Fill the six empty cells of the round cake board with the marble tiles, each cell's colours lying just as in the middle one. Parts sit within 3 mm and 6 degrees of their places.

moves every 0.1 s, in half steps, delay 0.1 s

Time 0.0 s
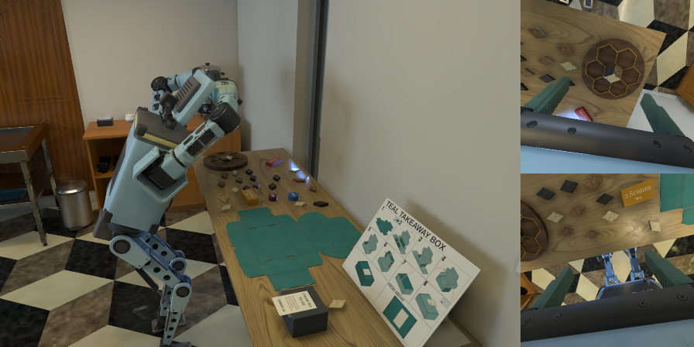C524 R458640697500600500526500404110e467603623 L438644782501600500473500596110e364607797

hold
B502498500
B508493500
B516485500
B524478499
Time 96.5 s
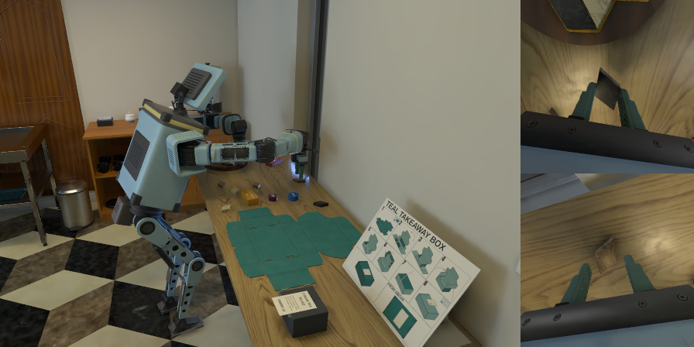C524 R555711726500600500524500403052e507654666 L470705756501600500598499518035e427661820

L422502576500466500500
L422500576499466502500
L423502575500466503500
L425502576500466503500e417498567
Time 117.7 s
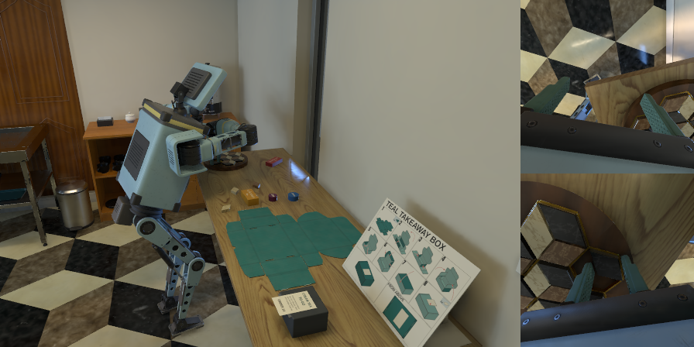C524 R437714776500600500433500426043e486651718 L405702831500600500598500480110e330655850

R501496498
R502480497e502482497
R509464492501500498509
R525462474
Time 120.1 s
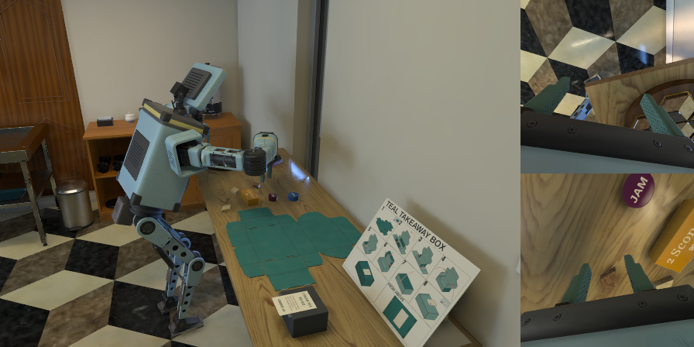C524 R513705695499600500442500418052e495651621 L405702831500600500598500480110e330656850

R556504439500496500500e476506462
R539506459
R522510477
R509510492498498499500
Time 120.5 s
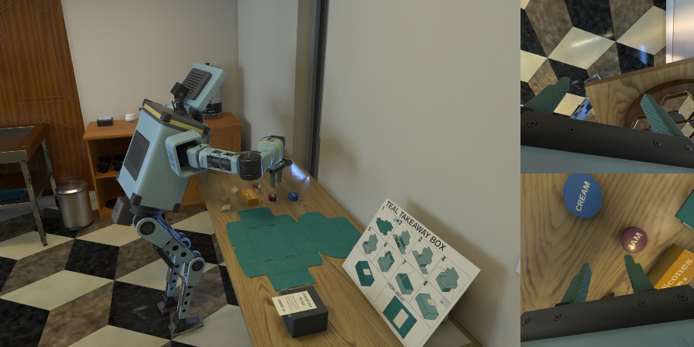C524 R522706686499600500444500417052e492652615 L405702831500600500598500480110e331656850

hold
R500500500
hold
hold
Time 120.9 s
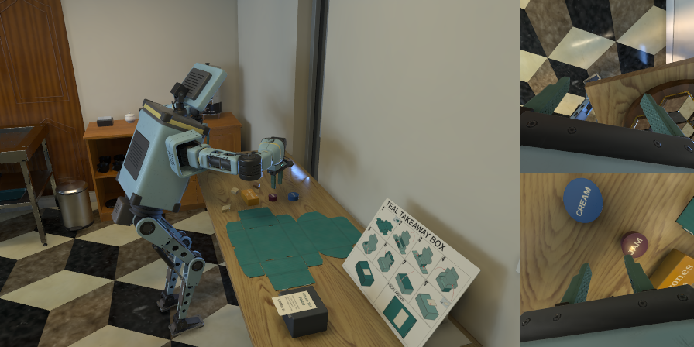C524 R523707685500600500445500417052e492652615 L405702831500600500598500480110e331656850

B500503499
B501507497
B501513495
B501518493
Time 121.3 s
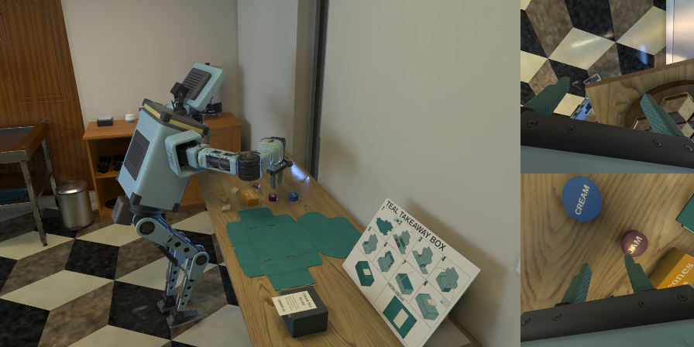C524 R521707686500600500444500417052e489652617 L405702833500600500598500480110e330656853

B501523491
B502527489
B503530488
B503532487
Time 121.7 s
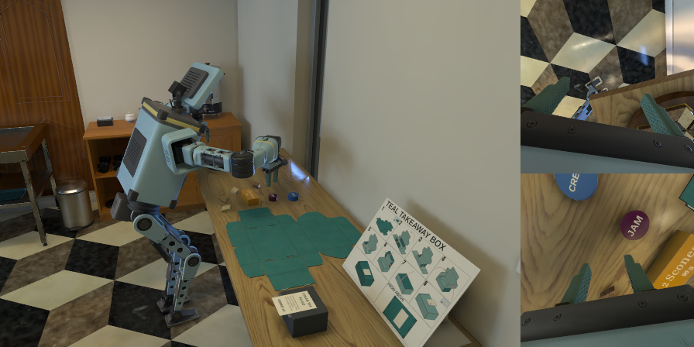C524 R515707692500600500441500419052e481652624 L403702843500600500597500476110e330656865

B502534486
B502536486
L499500502 B503535486
B503534486
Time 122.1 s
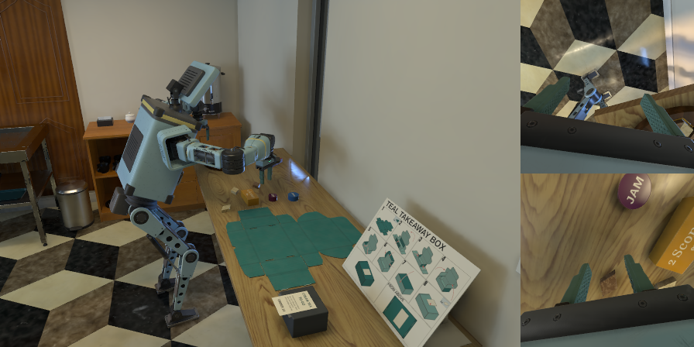C524 R507707700500600500438500422052e471652633 L402702856500600500596499472110e330656881

B503534486
B502532487
B502529489
B502525490
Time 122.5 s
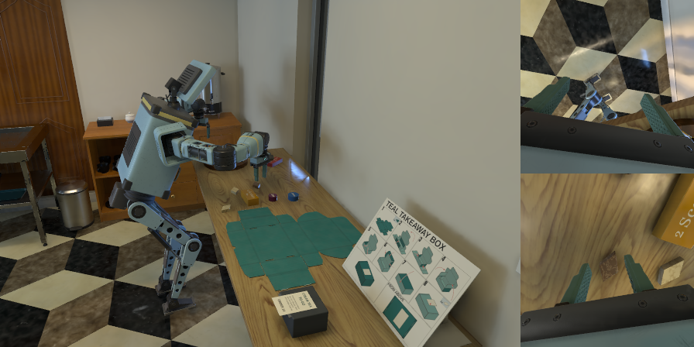C524 R501707708500600500435500424052e461652642 L402702868500600500595500469110e330656895

B502521492
B501516494
B501511495
B500506497
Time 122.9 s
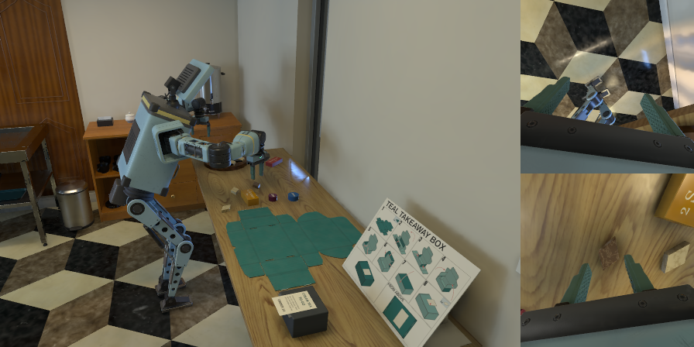C524 R497707712500600500433500426052e457652647 L402702874500600500594500467110e331656903

hold
hold
hold
hold
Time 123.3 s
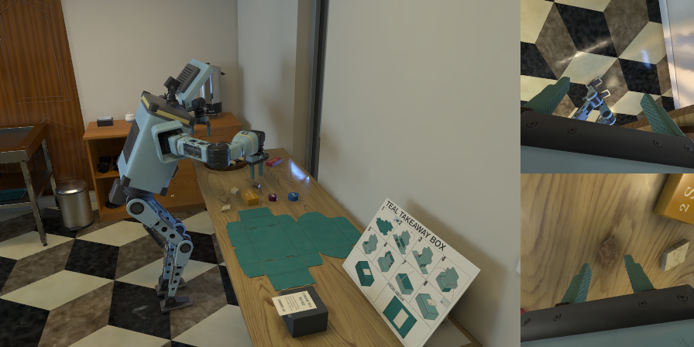C524 R497707712500600500433500426052e456652647 L402702874500600500594500466110e331656903

hold
R497516500
R497532500
R497540500500502500500
